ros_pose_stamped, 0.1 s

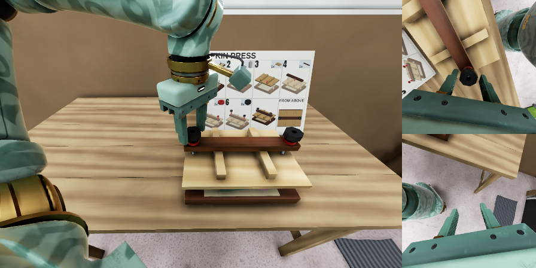R 363 -341 148, 34 25 -91, 87 -45 20, 50. L 416 196 158, -1 0 -100, -100 7 1, 50. Base. Head 34 41. Camera 234 47 356, 62 43 -66, 57 -82 0
right_pose: {position: {x: 0.3631, y: -0.3407, z: 0.1483}, orientation: {x: -0.823, y: -0.526, z: -0.215, w: 0.015}}
right_gripper: {position: 0.0502}
left_pose: {position: {x: 0.4159, y: 0.1959, z: 0.1578}, orientation: {x: 0.681, y: -0.732, z: -0.006, w: 0.004}}
left_gripper: {position: 0.0495}
base: {forward: 0.0000, left: 0.0000, turn_left: 0.000}
head: {pan: 0.601, tilt: 0.720}

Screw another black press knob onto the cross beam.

right_pose: {position: {x: 0.3631, y: -0.3406, z: 0.1483}, orientation: {x: -0.823, y: -0.526, z: -0.215, w: 0.015}}
left_pose: {position: {x: 0.4163, y: 0.1958, z: 0.1574}, orientation: {x: 0.680, y: -0.733, z: -0.006, w: 0.004}}
left_gripper: {position: 0.0465}
head: {pan: 0.598, tilt: 0.721}
